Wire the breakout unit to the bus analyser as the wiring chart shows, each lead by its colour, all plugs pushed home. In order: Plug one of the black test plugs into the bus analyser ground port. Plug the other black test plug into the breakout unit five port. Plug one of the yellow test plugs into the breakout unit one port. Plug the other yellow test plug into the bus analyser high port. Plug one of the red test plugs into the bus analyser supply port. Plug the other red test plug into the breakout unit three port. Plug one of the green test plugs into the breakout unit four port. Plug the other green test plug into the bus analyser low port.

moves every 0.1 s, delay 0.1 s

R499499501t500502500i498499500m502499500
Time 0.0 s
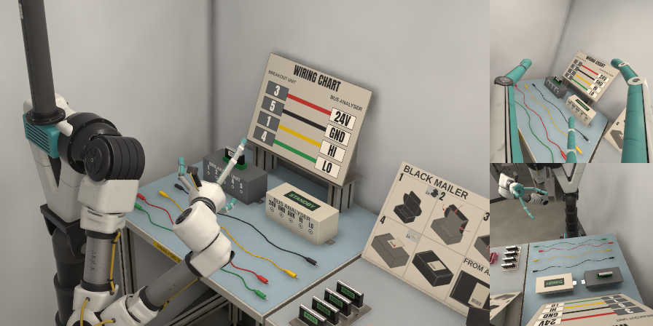C530 R488726639514507599598514485175t500404700i583548700m417548700e418788566

Rt500506500i494497501m506497501
Rt500524505i478487506m522487506
Rt500526506i477487506m523487506
Rt500526504i477487504m523487504
Rt500527502i477487502m523487502
Rt500527501i477487501m523487501
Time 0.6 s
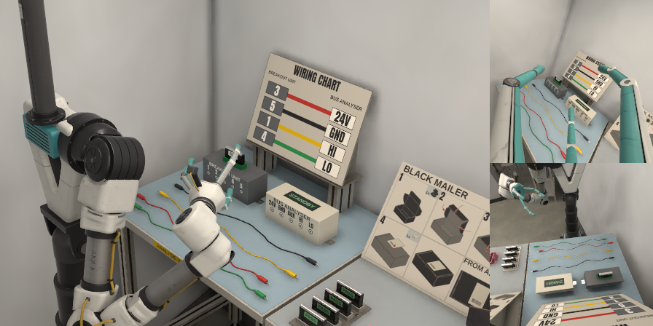C530 R488726639514507599598514485104t500442706i551530706m449530706e418788566

Rt500524499i479488499m523487499
Rt500516498i485491498m523487498
Rt500511497i490494497m522487496
Rt500509496i492495496m522487494
Rt500509496i493496496m521487493
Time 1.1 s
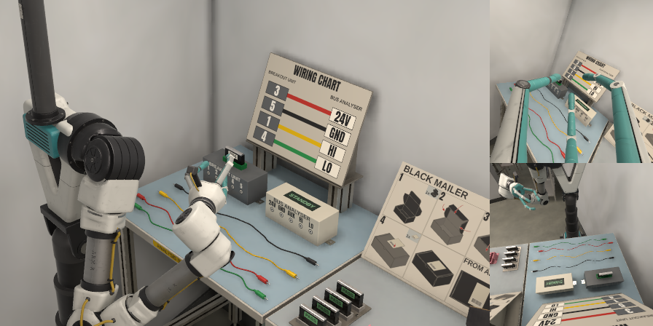C530 R488726639514507599598514485036t500472703i525515703m487508702e418788566

Rt500506497i494496497m521488492
Rm516491492
Ri498499499m510494493
Rm506496494
Rm505497494
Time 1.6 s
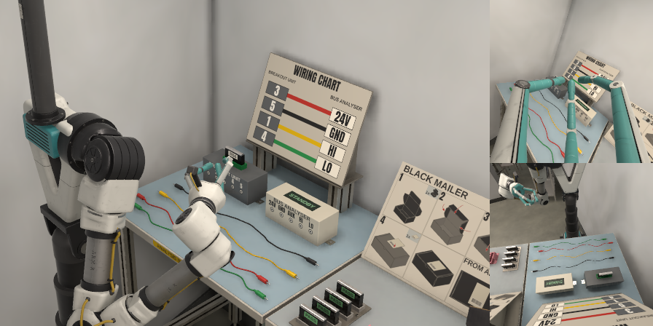C530 R488726639514507599598514485024t500478700i519511700m509494691e418788566

R499499502m505497494
Rm505498494
Rm504498493
Rm504498493
R498499501m503498494
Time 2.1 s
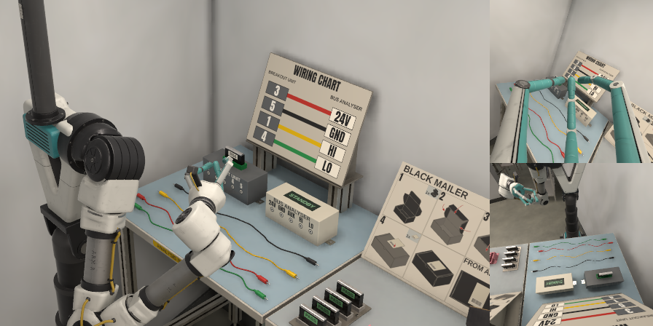C530 R488726639514507599598514485031t500478700i519511700m518490679e418788566

hold
hold
R499499502
R499498505501498502500
R499496509501496504500e514502501
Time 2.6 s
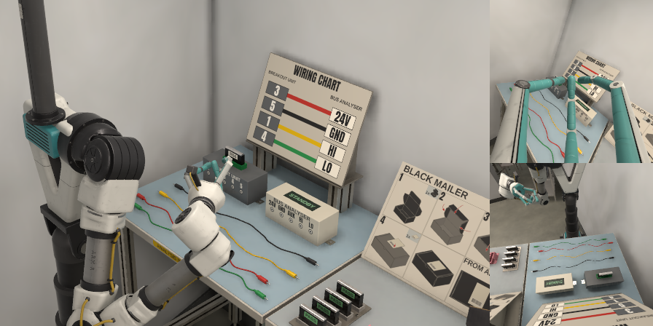C530 R488726640513506599598514486032t500478700i519511700m520489676e418788566

R498495514502494507500e521504503
R497494519502492509500e527505506
R495492524502490511500e533505507
R494490528501488513500e540504509
R492490531499487515500e546503510
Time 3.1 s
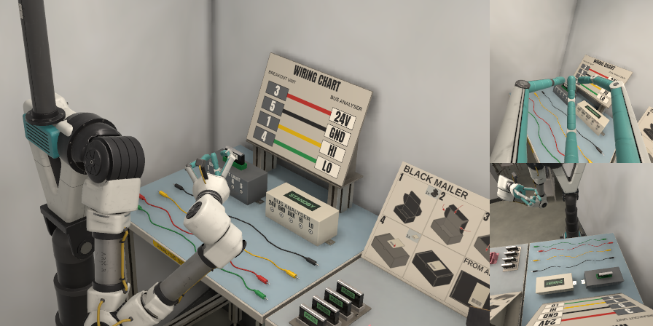C530 R485723648500504600596528499032t500478700i519511700m520489676e430790568

R490490534497485517500e551501512
R487490536495484519500e556498513
R485490538492483520500e560494515
R483491539488484521500e564490516
R481493538483484521500e567485516
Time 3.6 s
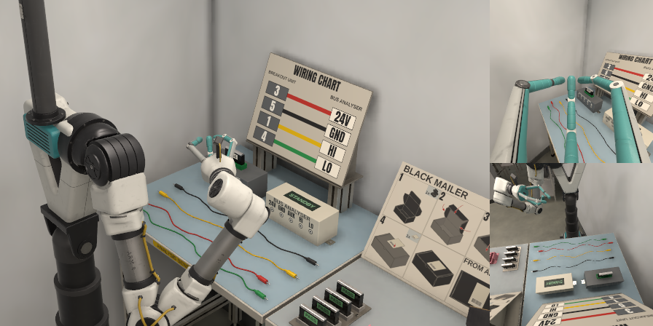C530 R478720663474510596582555517032t500478700i519511700m520489676e455789575

R479496537479486520500e568479516
R479501534474489519500e568473515
R480505531470492519500e567468514
R483510527466497517500e566462512
R488514523463502516500
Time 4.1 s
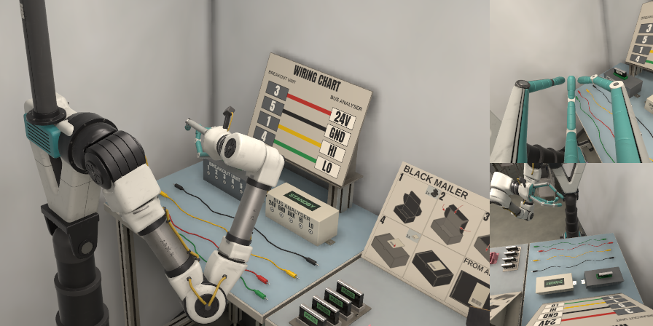C530 R468723678452538579558581497032t500478700i519511700m520489676e485777583

R493519518460507514500
R500523513458513512500e555447502
R508526508458519509500e550443497
R516528502458525507500e545441492
R524528495460531505500e538441489
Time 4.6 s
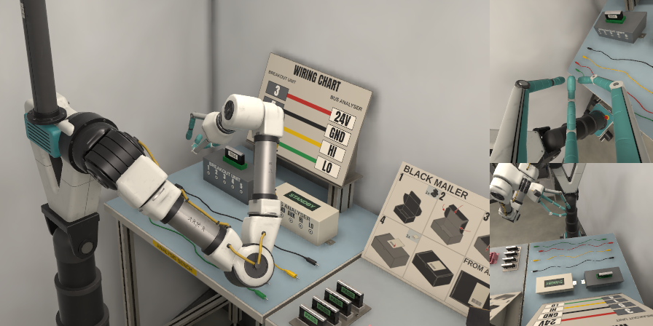C530 R471737681459573554536568436032t500478700i519511700m520489676e509753585

R531527489462536503500e532441485
R538525484464539501500e527441481
R543522478467542499500e521443478
R546519473470544497500e516446475
R548515469474546496500e510450473
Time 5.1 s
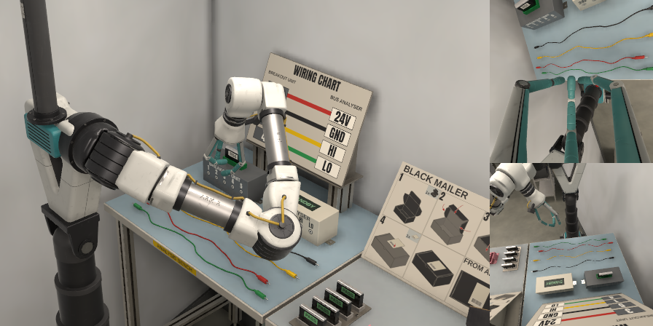C530 R491749671484595527484525404032t500478700i519511700m520489676e521728579

R547512465477546495500e506454472
R546509463480545494500e502459472
R543506461483543493500e499463472
R539504461486541493500e496469472
R535502462488538493500e495473473
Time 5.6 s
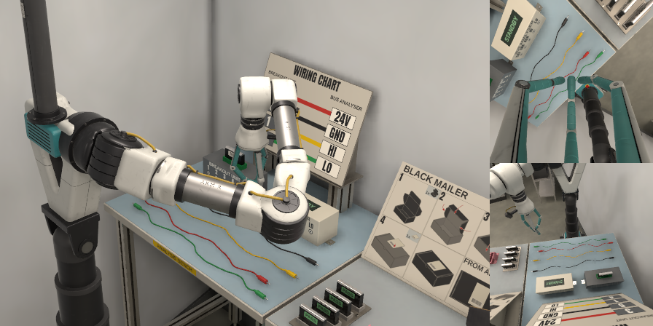C530 R513754653503600504428505431032t500478700i519511700m520489676e523711569

R530501464490535494500e494477476
R526500468492530494500e494482480
R521500472494526495500e493485481
R516499476495521495500e494489484
R511499481496517496500e494489485
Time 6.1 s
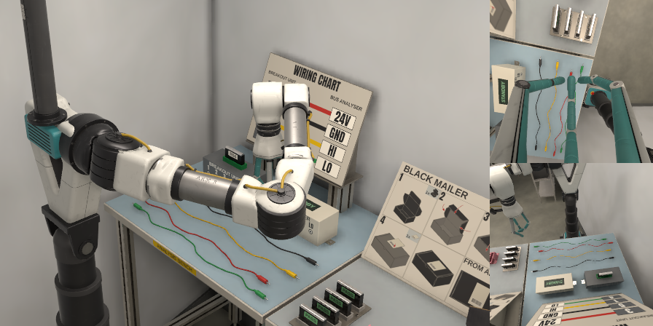C530 R524754640509599491407505463032t500478700i519511700m520489676e520703560

R507499486497512497500e496495491
R504498492498507499500e497497494
Re498501496
hold
hold
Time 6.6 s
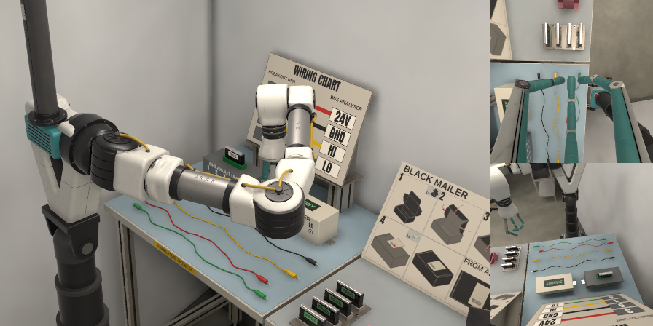C530 R526754636510599487404506474032t500478700i519511700m520489676e520701559

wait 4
R497498500
hold
hold
hold
R499504505499500498500
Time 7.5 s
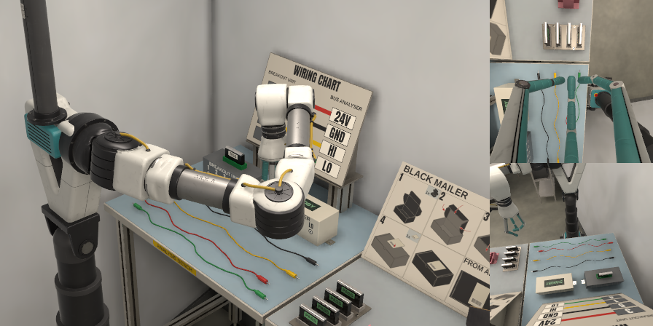C530 R526754636510599487404506473032t500478700i519511700m520489676e520701559

R500510511497499497500
R501522522494498495500e511504527
R502532533491497493500e515499543
R503542542489497490500e518489556
R504548548488496487500e517486569
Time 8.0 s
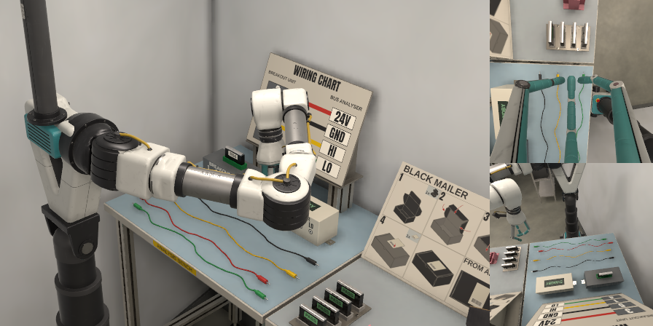C530 R528764645518596479405511470032t500478700i519511700m520489676e525701574

R505551550488496486500e513486578
R506551550488495485500e507497582
R505552550489495485500e500505584
R505554549489495484500e493510586
R506553547490495485500e487517580
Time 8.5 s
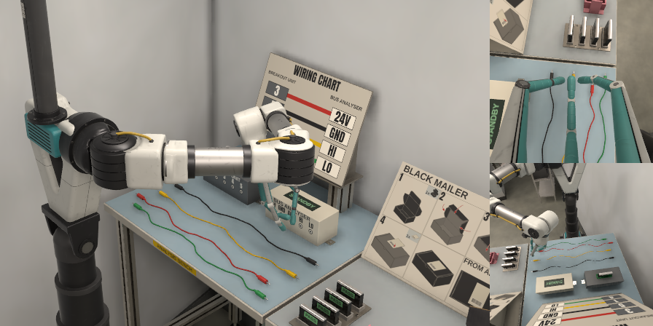C530 R532787666540584463411524461032t500478700i519511700m520489676e527700611

R508552542491495485500e482524572
R510548532494496488500
R512543520496496490500
R512532508498497494500
R510522500
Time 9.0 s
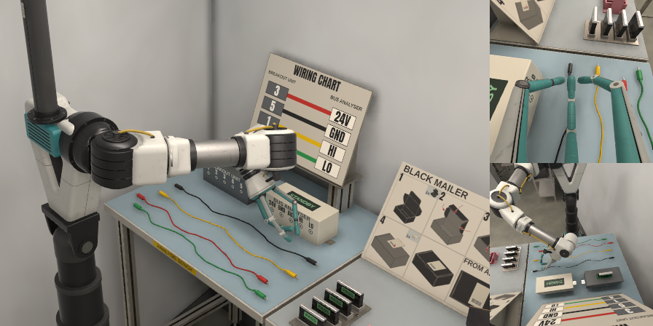C530 R537807679555572457419534453032t500478700i519511700m520489676e520711635

R506511498
hold
hold
hold
R501502497
R506506494500501499500
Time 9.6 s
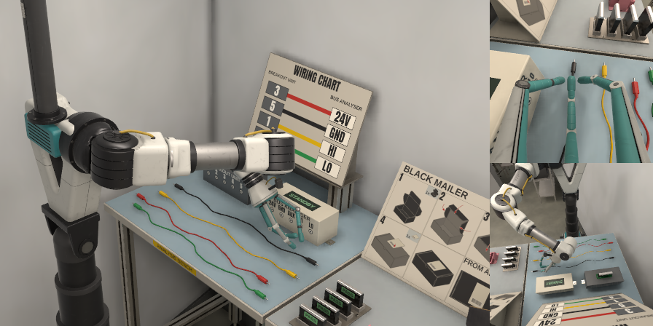C530 R539810679556571458420535452032t500478700i519511700m520489676e520712635

R512512489
R515515486
R515516486
R511515489500500500500
R507511494
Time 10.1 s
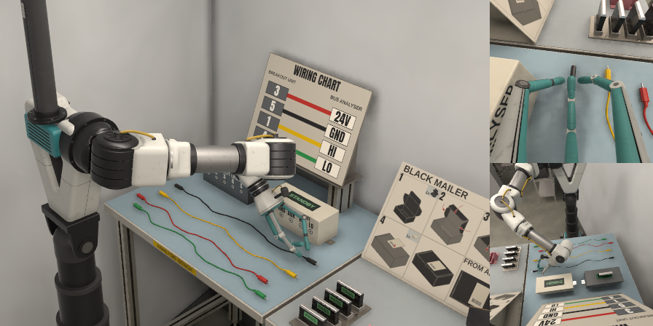C530 R545816674556571457419536453032t500478700i519511700m520489676e520715631

R503508497
R500503499500500500500
hold
Ri499501500
Rt500501500i499502500
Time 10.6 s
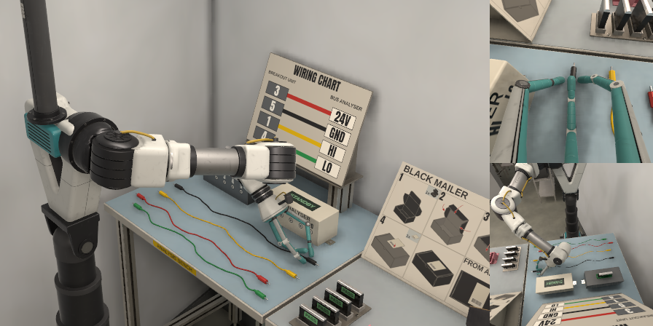C530 R547818673556571457419536453032t500478700i520511699m520489676e520716631

Ri498503500
Ri498504501
R499497500t500502499
R498495500i497504501
Rt500501500i497505501
Rt500499501i498503500
Ri500500499
Rt500499500i504497499
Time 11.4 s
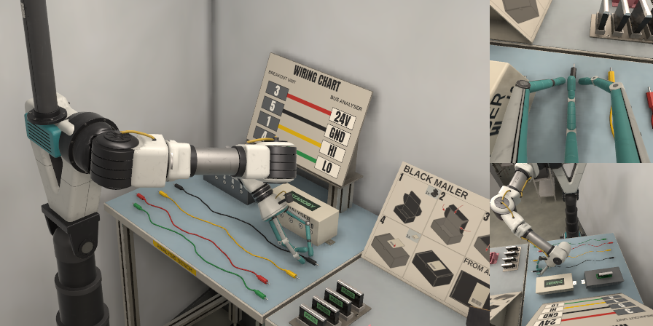C530 R547818673556571457419535453032t500479700i517514700m520489676e520716631

Ri504496499
R499498500t500503501i497495501
Rt500510497i491495497
Rt500510497i491496497
Rt500510497i491496497
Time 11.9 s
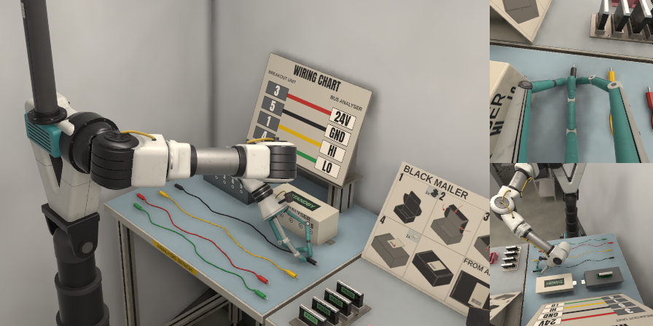C530 R547817673556571457419535453019t500488697i512506697m520489676e520716631

Rt500508498i492496497
Rt500507498i492495497
Rt500508498i492495497
Rt500508498
Rt500507498i493494497
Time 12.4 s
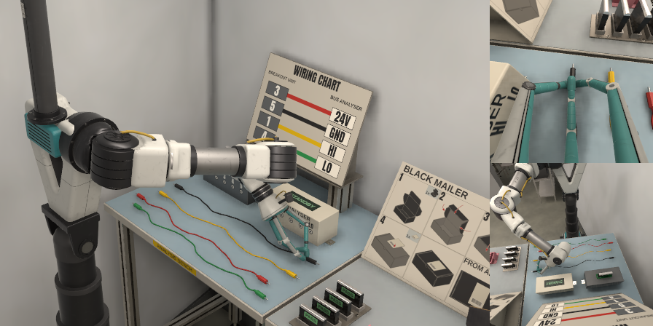C530 R547817673556571457419535453013t500494696i507506696m520489676e520716631

hold
Rt500505498i493493496
hold
hold
R498491500
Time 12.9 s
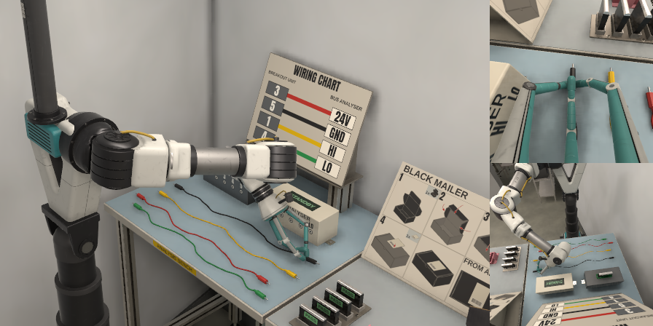C530 R547817673556571457419535453013t500494696i507506696m520489676e520716631

R498483500
R499475500
R499475500
R499482500
hold
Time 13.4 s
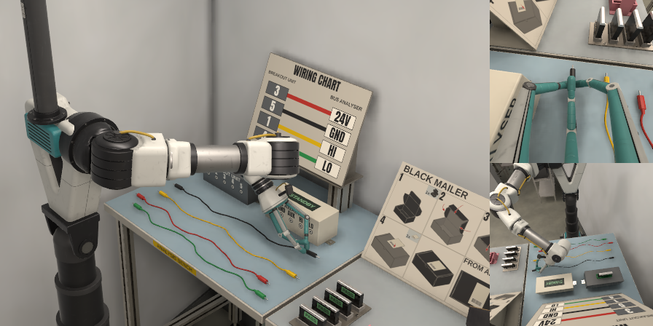C530 R547809673556571457419535453013t500494696i507506696m520489676e522711629

hold
R499498500
hold
R498498500
R495497502500497500500
R491495504500492500500
R484491507500484500500
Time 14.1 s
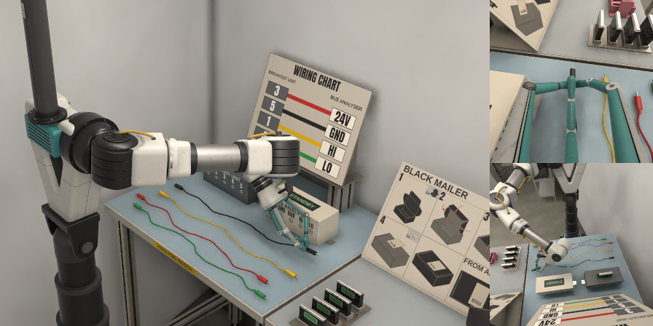C530 R546809673557571459421535450013t500494696i507506696m520489676e522710629

R478488509500477500500
R472485512500471500500
R469483513500468499500e503478495
R468483514499467499500
R468485514499466499500
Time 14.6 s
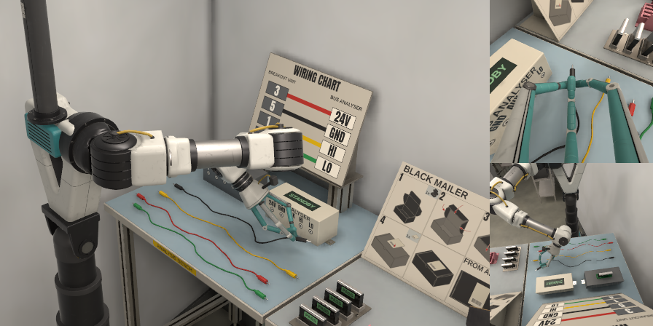C530 R534802681570570490452536420013t500494696i507506696m520489676e524702626

R469489514499466500500
R470493514500465500500
R470498514500465500500
R470501514500465500500e504487487
R471504514500466500500e503489487
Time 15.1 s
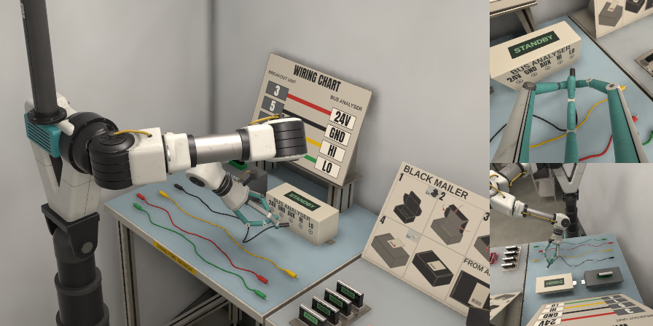C530 R523801689568570523495535407013t500494696i507506696m520489676e525696622

R474505515500467500500e503489488
R481509516500472500500e503494489
R490512517500477500500e502497490
R500514518501485500500
R507513517501491501500
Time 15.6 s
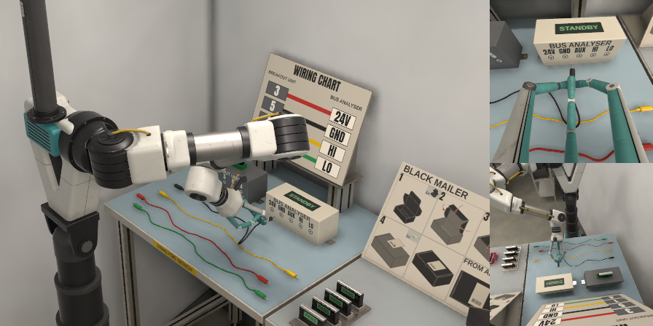C530 R515805697554570547532535412013t500494696i507506696m520489676e525693620

R509509513
R507505508500499500500e503512488
Re503512488
hold
hold
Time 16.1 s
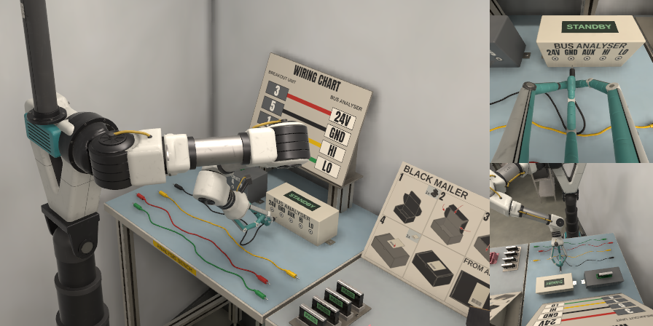C530 R518808701552570549534536413013t500494696i507506696m520489676e526697617

hold
R500500504501501499500
R502501507
R504501510501501498500
R505500510501501499500
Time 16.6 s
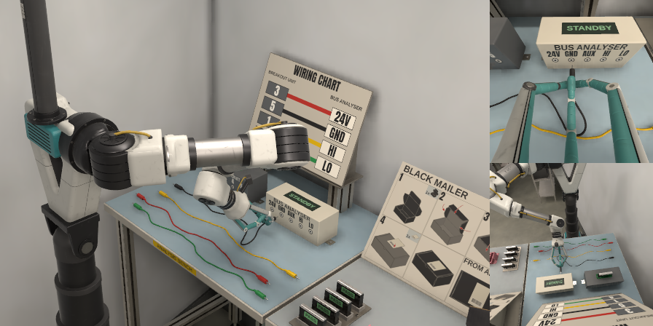C530 R519808703554569549534536413013t500494696i507506696m520489676e526698618

R504500508
R504499505
R503499504
R503498504
hold
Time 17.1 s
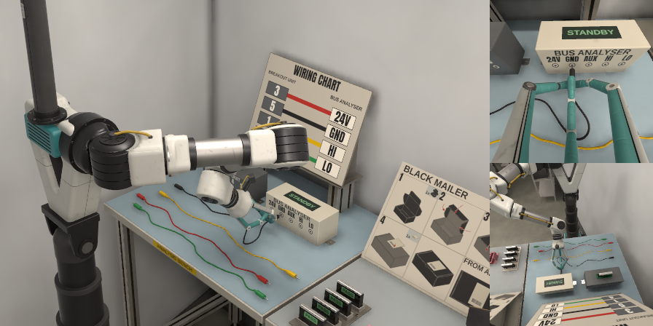C530 R521809706554568549533537413013t500494696i507506696m520489676e526699619

hold
hold
hold
R502499503
R505498506
R507498508
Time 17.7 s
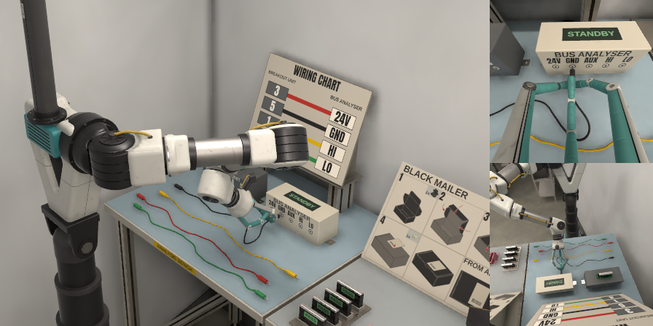C530 R522808706554568549533537413012t500495696i506507696m520489676e526699619

R508497508
R508498508
R509498508
R511498509t500501500i496489497
R512498510t500499501e499497503
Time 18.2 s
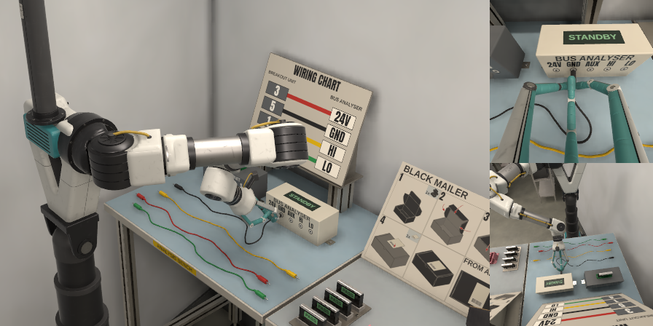C530 R523808708553569549533536413012t500498694i505510696m520489676e525698620

hold
Rt500501501i495489497
R506499504
R502499501
R499500497
